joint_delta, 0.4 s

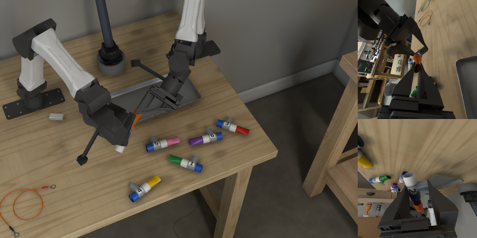R joints 20 18 94 68 55 -102, 376 -116 881, -20 54 -81, -86 -50 -12, 46. L joints 38 -1 142 -27 70 109, 334 -36 936, 47 -79 -39, -58 6 -82, 12. Camera 1245 -395 2139, -54 30 -78, 44 90 4

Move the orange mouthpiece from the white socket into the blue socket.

R500500500500500500495 L508529486484508503496
